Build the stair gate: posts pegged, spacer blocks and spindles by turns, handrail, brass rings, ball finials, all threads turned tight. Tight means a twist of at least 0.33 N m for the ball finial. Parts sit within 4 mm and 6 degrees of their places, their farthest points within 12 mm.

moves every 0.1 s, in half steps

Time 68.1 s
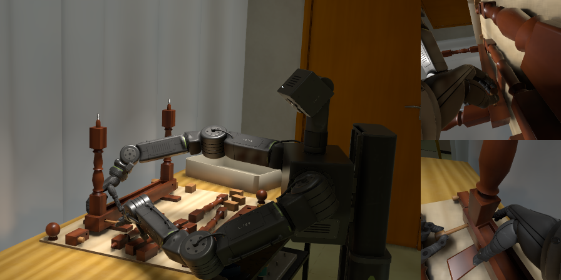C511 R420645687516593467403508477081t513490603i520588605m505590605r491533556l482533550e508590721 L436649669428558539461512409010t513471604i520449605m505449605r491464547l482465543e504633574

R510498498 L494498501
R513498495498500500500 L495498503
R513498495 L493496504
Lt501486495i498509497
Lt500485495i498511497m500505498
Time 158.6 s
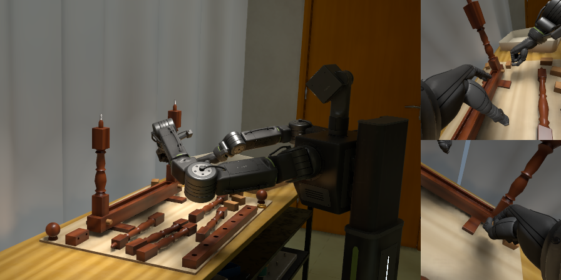C511 R493638775475595481409484537000t529555585i517535554m504534553r492531550l482531546e594593806 L472614730529593522533512406081t513511603i520413605m505410605r492467556l482467550e500604638

L468434401519530510500
L474446418516524509500
L482458436512520508500
L489474459
hold
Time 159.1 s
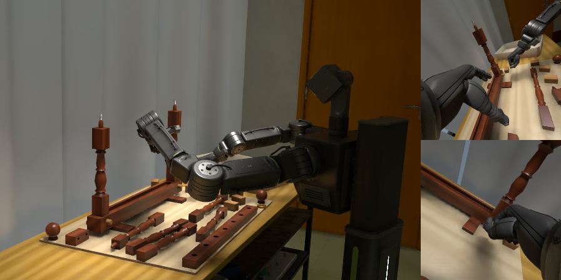C511 R493638775475595481409484537000t529555585i517535554m504534553r492531550l482531546e594593806 L467604714528592527516523404081t513511603i520413605m505410605r492467556l482467550e503601631

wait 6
L502498502
hold
hold
L504498501
hold
hold
Le500496500
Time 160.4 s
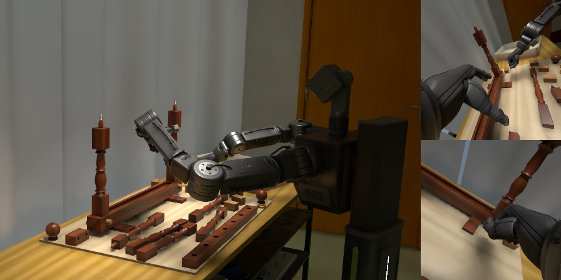C511 R493638775475595481409484537000t529555585i517535554m504534553r492531550l482531546e594593806 L466604713528592527515523404081t513511603i520413605m505410605r492467556l482467550e503601631

R502492500 L502492500e500490500
R502480500e498482498 L502478500e500476500
R504462499e498466498 L504462499e498464502
R504446501e498450498 L504444499e498452502
R504434501e498444498 L504434501e495448507
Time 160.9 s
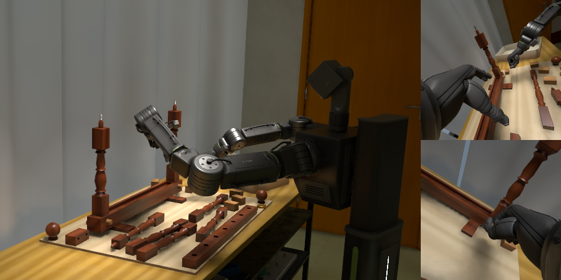C511 R493635775475595481409484537000t529555585i517535554m504534553r492531550l482531546e594589806 L466600713528592527515523404081t513511603i520413605m505410605r492467556l482467550e503596631

R504438501e498446498 L504438501e497450507
R502438500e498446498 L504438501e497450507
R502442500e498444498 L502442500e498446502
R502442500e497446497 L502442500e499446504
R504446499e498448498 L502446500e498448502
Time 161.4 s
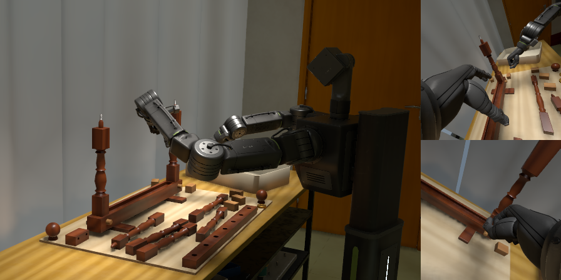C511 R493622775475595481409484537000t529555585i517535554m504534553r492531550l482531546e594577806 L466587713528592527515523404081t513511603i520413605m505410605r492467556l482467550e502585631

R504450499e498452498 L504450499e498452502
R504450501e498454498 L504450501e500452502
R502448502e498450498 L504448501e498450502
R502446502e498450498 L504446501e498450502
R502452500e497452497 L504452499e499454504
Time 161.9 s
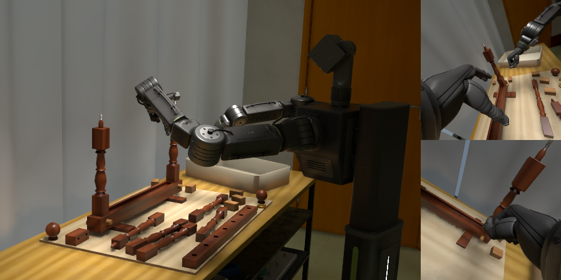C511 R493612775475595481409484537000t529555585i517535554m504534553r492531550l482531546e594567806 L466577713528592527515523404081t513511603i520413605m505410605r492467556l482467550e502574631

R504452499e497452497 L504452499e500452502
R504458499e495454497 L504458499e502450498
R504468499e498464498 L504468499e502460498
hold
hold
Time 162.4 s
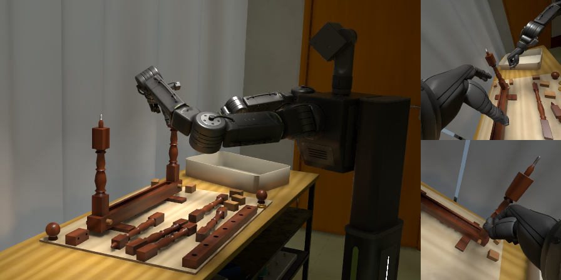C511 R493604775475595482409483537000t529555585i517535554m504534553r492531550l482531546e594559806 L467570713528592527515523404081t513511603i520413605m505410605r492467556l482467550e503566631

L502496502
hold
hold
hold
hold
B500498505
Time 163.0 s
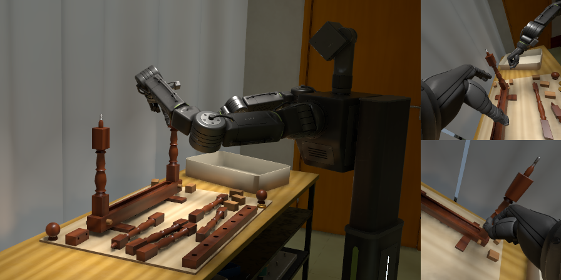C511 R493604775475595481409484537000t529555585i517535554m504534553r492531550l482531546e594559806 L466569713528592527515523404081t513511603i520413605m505410605r492467556l482467550e503566631

B500494516
B500489529
B501484542
B501480552
B501477562
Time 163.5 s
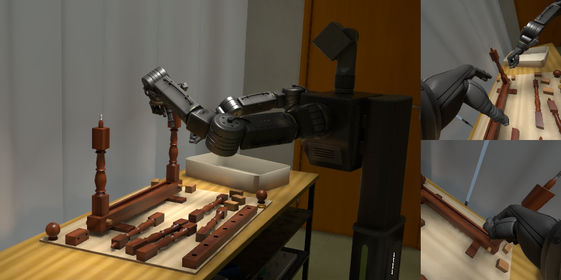C511 R489604765478595479405484526000t529555585i517535554m504534553r492531550l482531546e586559808 L469569700524592530526523406081t513511603i520413605m505410605r492467556l482467550e515566623

B501475569
B502472575
B502471578
B502470579
B502471578
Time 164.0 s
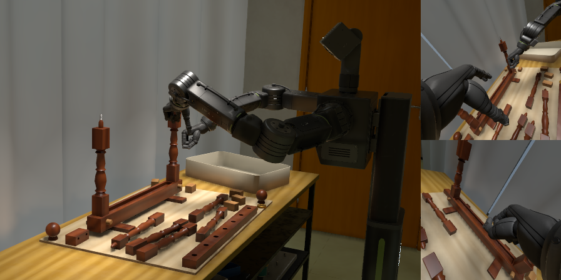C511 R483604736485595473401484497000t529555585i517535554m504534553r492531550l482531546e565559806 L484569669515592536553523418081t513511603i520413605m505410605r492467556l482467550e547566609

B502472576
B502474571
B502476563
B501480554
B501484544
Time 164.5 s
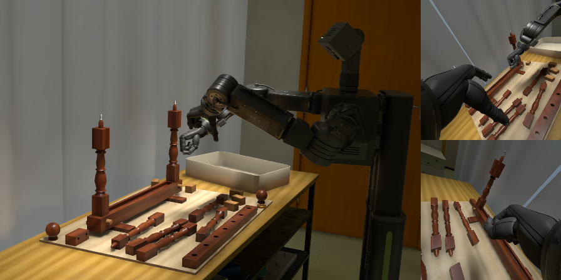C511 R484604714492595470405484474000t529555585i517535554m504534553r492531550l482531546e547559801 L500569649506592538570523433081t513511603i520413605m505410605r492467556l482467550e577566605

B501488532
B500493519
hold
hold
hold
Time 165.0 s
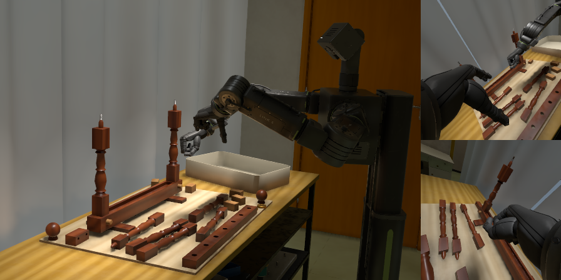C511 R485604709493595470406484470000t529555585i517535554m504534553r492531550l482531546e543559798 L505569645504592538574523436081t513511603i520413605m505410605r492467556l482467550e586566605

hold
hold
Ri500499501
Rt499493507i499495514m500499506
Rt498473518i500504538m500503526r500501501
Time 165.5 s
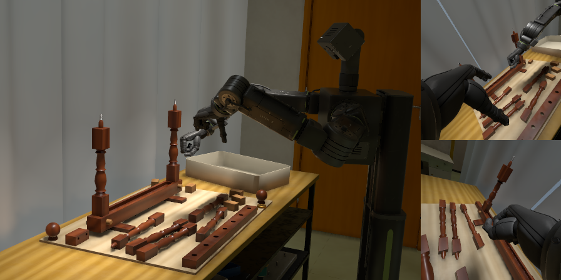C511 R485604709493595470406484470000t529551589i517531561m504533557r492531550l482531546e543559798 L505569645504592538573523436081t513511603i520413605m505410605r492467556l482467550e585566605

Rt493452519i503532550m500522545r500500501l501500501
Rt489448512i504552539m501550544r500501504l501501502
Rt486458501i502549515m501549526l501500502
Rt489476497m501537507
Ri500512497m501517500l500500501
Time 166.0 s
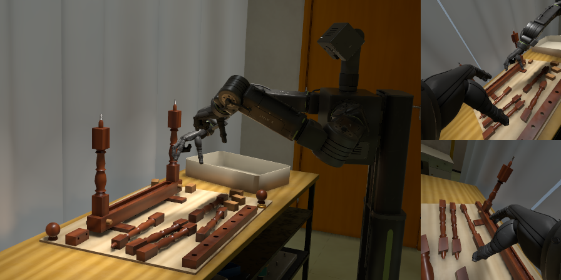C511 R485604709493595470406484470081t514492604i520585606m505585605r492532553l482532548e543559798 L505569645504592538573523436081t513511603i520413605m505410605r492467556l482467550e586566605

Rr500501501
hold
R502500510t500504501i500496501m500496500r500501502l500501501
R504506536505496503500t500510501i500490501m500490500
R505514569509492504500t500513501i500488501m500489500
R508522603514488507500t500512500i500490499m500489499
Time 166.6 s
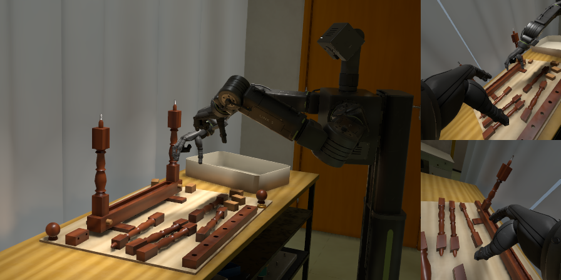C511 R486605713492596472407483468069t513498605i520579606m506581605r492533555l482533550e544559802 L505569645504592538573523436081t513511603i520413605m505410605r492467556l482467550e586566605

R508528623516484509500t500507501i500499500m500497500e529498588
R509530635518484508500t500501500i500501500e537494592
R508530638518482508500t500502500i500498500m500497500e542490591
R508530638518484508500t500518498i499490500m500491499r500501499
R508530638519482510500t502535493i499482499m499483497r500500497l501500498
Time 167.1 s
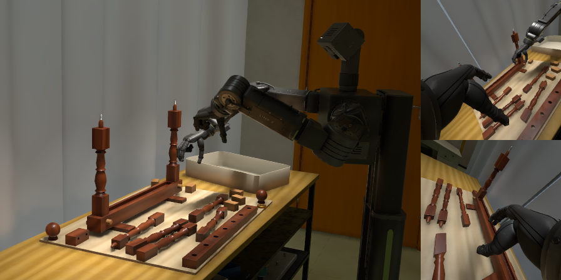C511 R487611739489598482412482456052t513508605i520573606m506574605r492534555l482533550e551558821 L505569645504592538573523436081t513511603i520413605m505410605r492467556l482467550e586566605

R510532639519484510500t500498500i501500500m500499500r500501500l501500500
R510532639518482508500i501506500r500500501l500500501
R510532639520484508500e555490566
R508532640520484508500
R508530638521484510500
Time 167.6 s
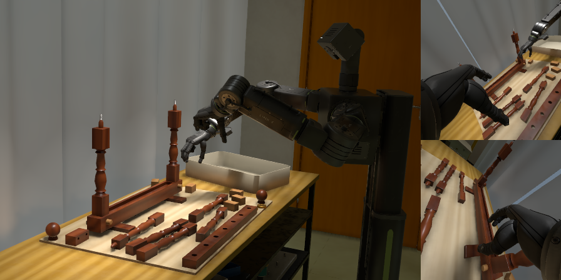C511 R488618767484599493419483444053t513507605i520573606m505572605r492534555l482533550e563558836 L505569645504592538573523436081t513511603i520413605m505410605r492467556l482467550e586566605

R508532640519484510500
R508532640519482510500
R504534638518482508500
R491534635521482510500
R470536625523482509500
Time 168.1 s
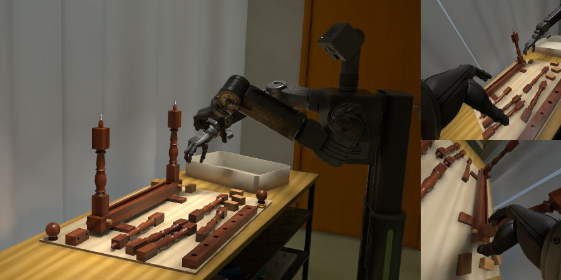C511 R489624794478598503427486433054t513507605i520573606m505572605r492534555l482533550e574559845 L505569645504592538573523436081t513511603i520413605m505410605r492467556l482467550e585566605

R440534607523482511500
R411534589523480511500
R393536571521480512500
R393542554521482512500
R423560531517484511500e438562432
